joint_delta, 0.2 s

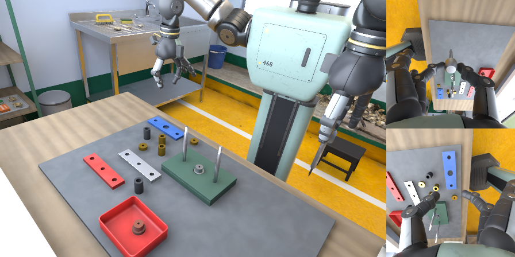R joints 151 55 -131 132 -79 32 -15, 390 -291 201, 0 -1 -100, -99 13 0, 43, tips 0 -31 145, 23 102 129, 0 29 146, -23 102 129. L joints 148 28 -131 98 -75 47 -39, 517 213 296, 1 -1 -100, 99 -13 1, 20, tips 0 21 145, 23 -78 145, 0 -17 146, -23 -78 145. Torso joints 673. Base. Camera 998 221 532, -71 -46 -54, -59 81 8

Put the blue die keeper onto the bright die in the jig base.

R448511483520535432520487t500504499i500499501m500494499r500499501 L500500500500500500500485t500487495i500499500m500520491r500499500 B500500500
